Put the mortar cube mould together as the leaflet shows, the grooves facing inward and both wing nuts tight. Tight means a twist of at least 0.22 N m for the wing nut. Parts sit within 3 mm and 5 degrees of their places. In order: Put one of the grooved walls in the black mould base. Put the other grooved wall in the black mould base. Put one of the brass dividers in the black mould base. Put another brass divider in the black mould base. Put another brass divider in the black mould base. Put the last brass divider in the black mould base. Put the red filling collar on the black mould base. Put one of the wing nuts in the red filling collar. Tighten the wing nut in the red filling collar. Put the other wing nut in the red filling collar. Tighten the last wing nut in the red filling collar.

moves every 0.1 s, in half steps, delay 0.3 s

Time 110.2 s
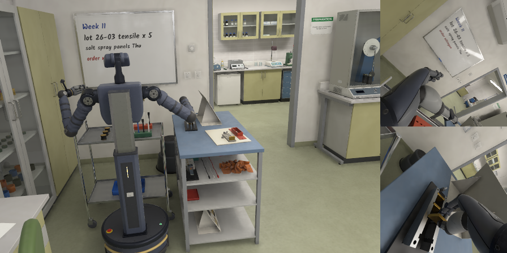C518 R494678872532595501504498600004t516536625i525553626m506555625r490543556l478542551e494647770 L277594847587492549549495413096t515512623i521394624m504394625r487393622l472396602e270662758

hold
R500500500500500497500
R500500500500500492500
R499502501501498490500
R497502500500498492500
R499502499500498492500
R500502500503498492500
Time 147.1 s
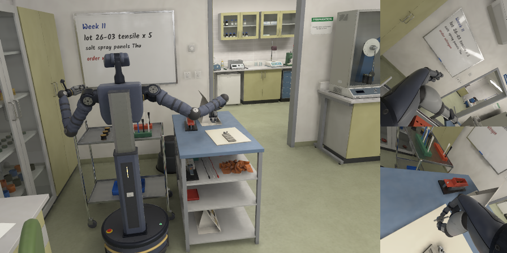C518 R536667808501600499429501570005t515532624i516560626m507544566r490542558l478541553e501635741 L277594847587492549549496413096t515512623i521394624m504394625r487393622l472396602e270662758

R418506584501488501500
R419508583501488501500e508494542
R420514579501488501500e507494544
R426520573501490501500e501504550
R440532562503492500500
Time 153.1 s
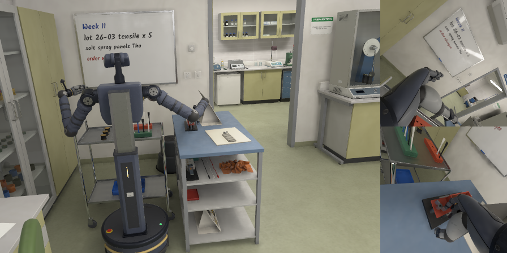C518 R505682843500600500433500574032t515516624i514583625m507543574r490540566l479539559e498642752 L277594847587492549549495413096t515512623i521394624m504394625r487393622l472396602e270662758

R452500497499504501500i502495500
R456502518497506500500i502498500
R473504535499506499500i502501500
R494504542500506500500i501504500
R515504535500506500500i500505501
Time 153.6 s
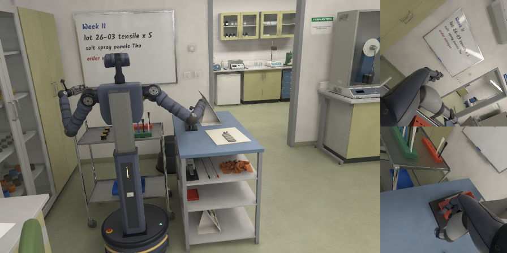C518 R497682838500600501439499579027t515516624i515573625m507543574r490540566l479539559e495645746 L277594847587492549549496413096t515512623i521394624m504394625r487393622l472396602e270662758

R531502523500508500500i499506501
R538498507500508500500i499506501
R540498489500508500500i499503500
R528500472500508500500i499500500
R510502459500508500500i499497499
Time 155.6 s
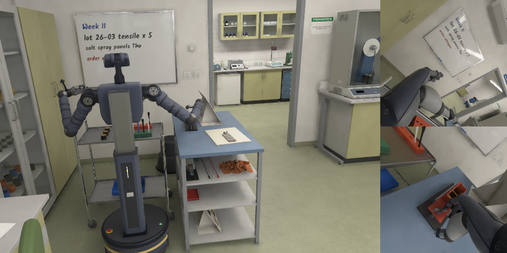C518 R502683843500600500463500593031t515516624i516581626m507543574r490540566l479539559e494647746 L277594847587492549549495413096t515512623i521394624m504394625r487393622l472396602e270662758

R459500481500508500500i501493500
R453502501500506500500i502493500
R456502521499504501500i502496500
R472502534497504500500
R493502544499506499500
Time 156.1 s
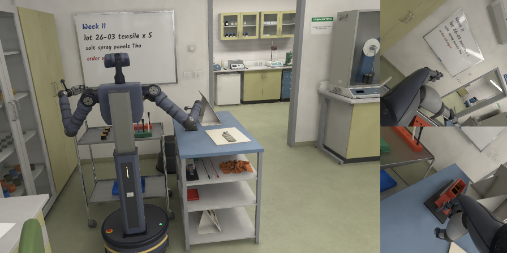C518 R498683836500600501471499596029t515516624i513577626m507543574r490540566l479539559e489650738 L277594847587492549549496413096t515512623i521394624m504394625r487393622l472396602e270662759

R514502540500506500500i501504500
R530502521500508500500i500505500
R530500507500506500500i500506500
hold
R504500504i498504500
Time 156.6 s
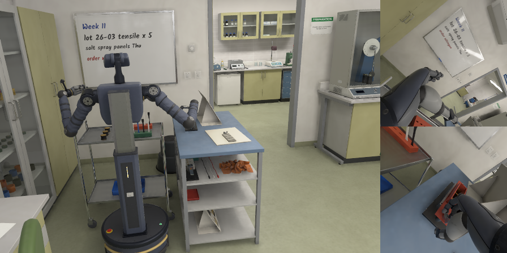C518 R495683844500600500476500597027t515516624i516573625m507543574r490540566l479539559e491650745 L277594847587492549549495413096t515512623i521394624m504394625r487393622l472396602e270662758

R496500510
R490500513i498501500
R490500513i499500500
R494500508i500498500
R499500504
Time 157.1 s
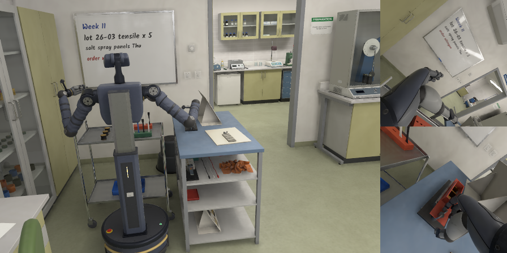C518 R496683846500600500478500598030t515516624i515579625m507543574r490540566l479539559e492650747 L277594847587492549549496413096t515512623i521394624m504394625r487393622l472396602e270662758

hold
hold
Rt500504500i500496500
Rt500505500i500495500
Ri500495500
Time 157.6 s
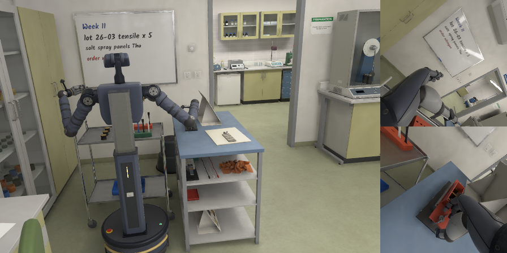C518 R495683847500600500478500598029t515516624i515578625m507543574r490540566l479539559e492650748 L277594847587492549549496413096t515512623i521394624m504394625r487393622l472396602e270662758

Rt500504500i500495500
Rt500504500i500495500
Rt500504500i500495500
Rt500504500i500495500
Rt500504500i500495500
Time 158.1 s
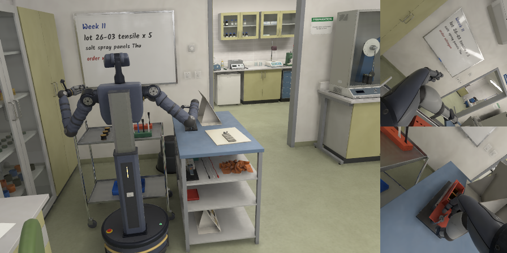C518 R495683847500600500478500598021t515521624i515571625m507543574r490540566l479539559e492650748 L277594847587492549549496413096t515512623i521394624m504394625r487393622l472396602e270662758

Rt500504500i500495500
Rt499504500i500495500
Rt499504500
Rt500504500i500499500
Rt500505500
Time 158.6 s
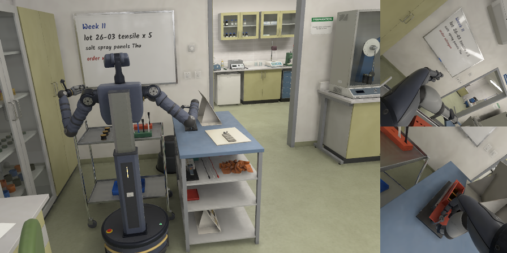C518 R495683847500600500478500598012t515527624i515564626m507543574r490540566l479539559e492650748 L277594847587492549549496413096t515512623i521394624m504394625r487393622l472396602e270662758

Rt500502500
Rt501509497i502487496m499500499r500501499l500500499
Rt503519493i504476491m500500497r500500497l501500497
R500500500500504500500t504528488i506469486
R500498500500524500500t504530486i506469484m500500497r500500497
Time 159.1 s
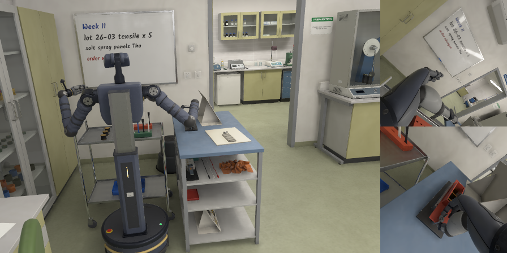C518 R495683847500600500478500598006t514532624i515563626m507543574r490540566l479539559e492650748 L277594847587492549549496413096t515512623i521394624m504394625r487393622l472396602e270662758

R500498500500544500500i506470485m500500497r500500497l501500498
R501498499500554500500t505531486i506470485m500500497l500500498
R501498499500556500500i506469485m500500497r500500497l500500498
R501498501501554499500t508531486m500500497r500500497l500500498
R503498500501554499500
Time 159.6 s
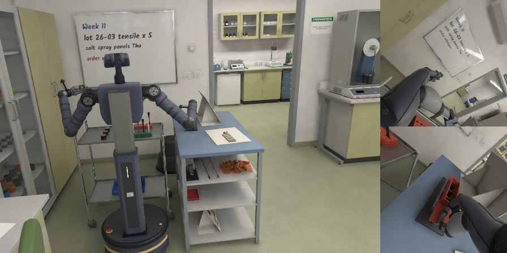C518 R495683847500600500506500600003t512534623i516559625m507543569r491540562l479539555e488654747 L277594847587492549549496413096t515512623i521394624m504394625r487393622l472396602e270662758

R501498499500554500500t510533485i506469484m500500497r499501497l500501498
R501498499497556500500
R501498499499556499500
R501498499499552499500t512533485m500501498r500501499l500501499
R503498497500532500500
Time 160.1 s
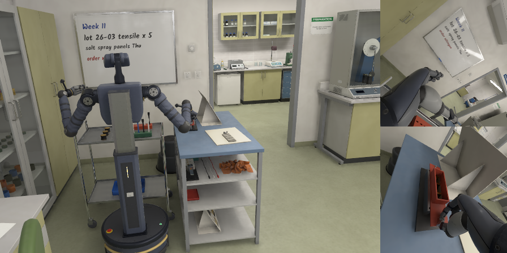C518 R495683848500600500555500584002t510534623i517558625m507544565r490540558l479540552e480662751 L277594847587492549549495413096t515512623i521394624m504394625r487393622l472396602e270662758

R503498497t515533485r500501499l500501499
hold
Rt516533485r500501499
hold
Rt517534485r500502499
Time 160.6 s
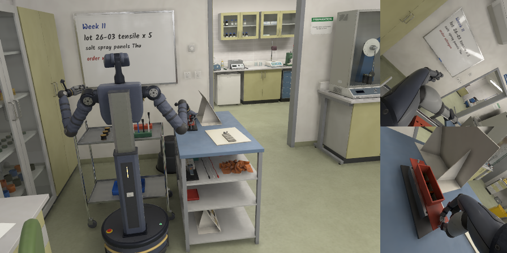C518 R495683848500600501573499568002t508534623i517558625m507545563r490542557l478541551e476665755 L277594847587492549549495413096t515512623i521394624m504394625r487393622l472396602e270662758

hold
hold
Rt518534484
hold
hold
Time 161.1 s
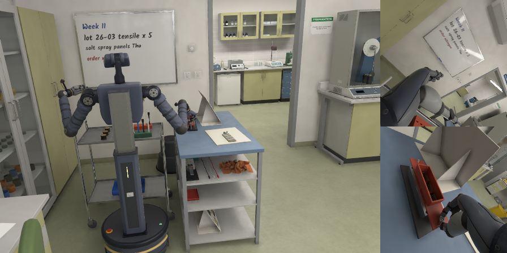C518 R495683848500600501573499568003t509534623i517558625m507545563r490543556l478541551e476665755 L277594847587492549549495413096t515512623i521394624m504394625r487393622l472396602e270662758

hold
Rt519535483i506470485
hold
hold
hold
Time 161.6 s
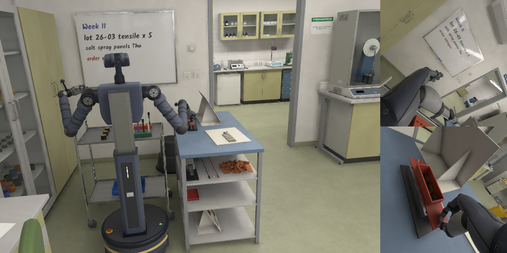C518 R495683848500600501573500568003t510534624i517558625m507545563r490543556l478541551e476665755 L277594847587492549549495413096t515512623i521394624m504394625r487393622l472396602e270662758

R503498497499502499500
Rt520535483
hold
hold
hold
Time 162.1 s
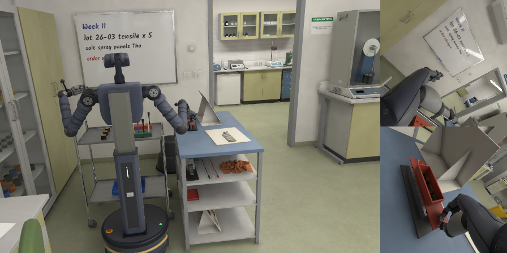C518 R495683848500600501573500568003t510533624i516558625m507545563r490543556l478541551e476665755 L277594847587492549549495413096t515512623i521394624m504394625r487393622l472396602e270662758

hold
Ri506471486
hold
hold
hold
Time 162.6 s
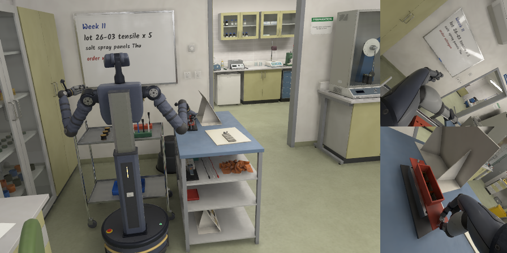C518 R495683848500600501573500568003t511533624i516558625m507545563r490543556l478541551e476665755 L277594847587492549549495413096t515512623i521394624m504394625r487393622l472396602e270662758

hold
hold
hold
hold
hold
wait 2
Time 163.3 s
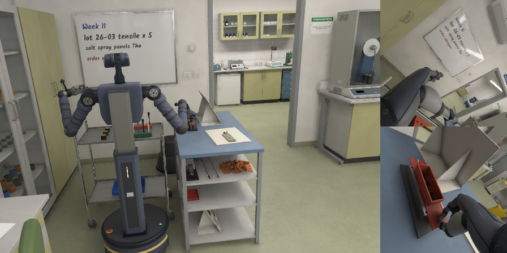C518 R495683848500600501573499568003t512533624i516558625m507545563r490543556l478541551e476665755 L277594847587492549549495413096t515512623i521394624m504394625r487393622l472396602e270662758

hold
hold
hold
hold
hold
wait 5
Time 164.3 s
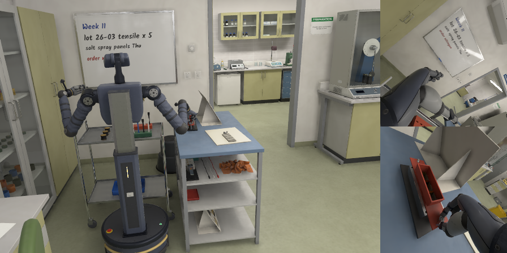C518 R495683848500600500573499568003t512533624i516558625m507545563r490543556l478541551e477665755 L277594847587492549549495413096t515512623i521394624m504394625r487393622l472396602e270662758

hold
hold
hold
hold
hold
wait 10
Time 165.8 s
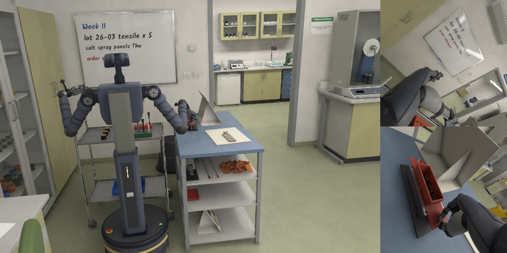C518 R495683847500600500573500568003t513533624i516558625m507545563r490543556l478541551e477665755 L277594847587492549549496413096t515512623i521394624m504394625r487393622l472396602e270662758

hold
hold
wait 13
R500500500500482500500t513530487i504475489
R500500500500462500500t506512497i501490497
R500498500500452500500t499500500i500501500
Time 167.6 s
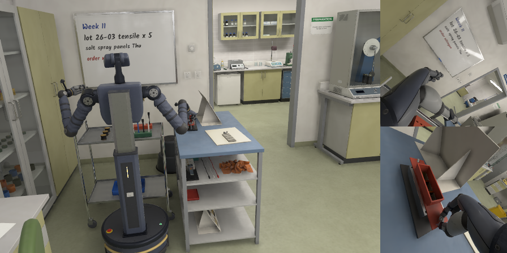C518 R495683847500600500573500568003t513533624i516558625m507545563r490543556l478541551e477665755 L277594847587492549549496413096t515512623i521394624m504394625r487393622l472396602e270662758

R499498501499446501500t498498500i500502500
R500496500500444500500t497497499i500502499
R500490500501448501500t498496499i500503499
R500476500501470501500t499490499i499510499m500500502r500499502l501498502
R503460497t500492500m500499507r500498506l501498505
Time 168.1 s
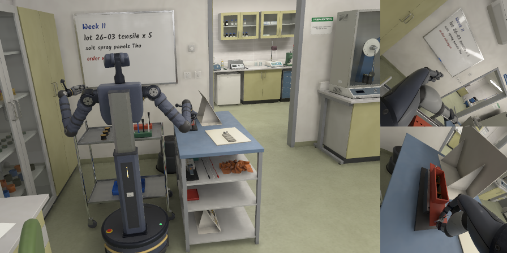C518 R495683847500600500535500594008t515530624i516562626m507545563r490543556l478541551e484658748 L277594847587492549549496413096t515512623i521394624m504394625r487393622l472396602e270662758

R521446487500514500500i499507500m500501507r500498504l501498505
R544438476500532500500t501499501m500500506r500498507l500499503
R567452465499548501500m500500505l500500502
R582474458497558500500m499500502r500499505l500500502
R588488455499562499500m499500502e499500493
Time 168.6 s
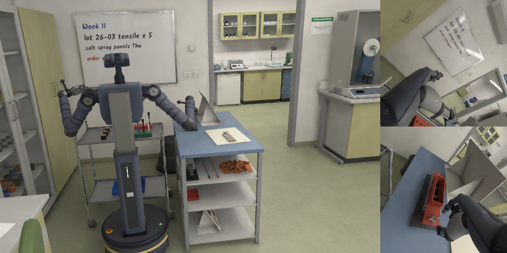C518 R500671845500600501533499594022t514522624i515571625m507545570r490541561l479539556e489654748 L277594847587492549549495413096t515512623i521394624m504394625r487393622l472396602e270662758

R588494455499562499500m500500502l500500502e499500496
R588500455499562499500e499500504
R588502455499564499500l500500502e501500510
R588504455499564499500m500500501e506498514
R588504455499562499500
